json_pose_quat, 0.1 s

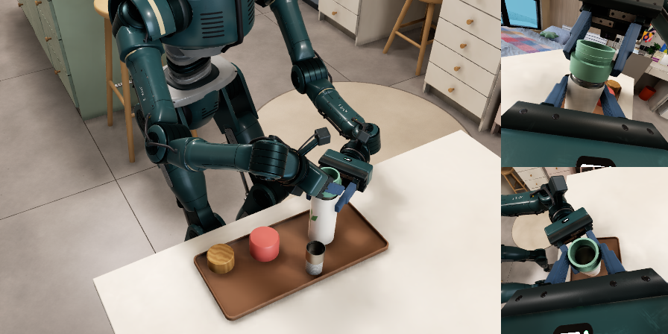R 591 -162 996, 8 74 -66, 99 -10 0, 57. L 591 -161 942, 22 -97 -12, -97 -23 0, 57. Camera 1087 -843 1754, -55 52 -66, 69 72 -1
{"right": {"position": [0.591, -0.162, 0.996], "rotation": [0.274, -0.677, -0.611, -0.305], "gripper": 0.057}, "left": {"position": [0.591, -0.161, 0.942], "rotation": [0.413, 0.586, -0.465, 0.519], "gripper": 0.057}}

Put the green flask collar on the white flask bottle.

{"right": {"position": [0.592, -0.163, 0.994], "rotation": [0.265, -0.687, -0.601, -0.310], "gripper": 0.053}, "left": {"rotation": [0.413, 0.587, -0.465, 0.519], "gripper": 0.047}}
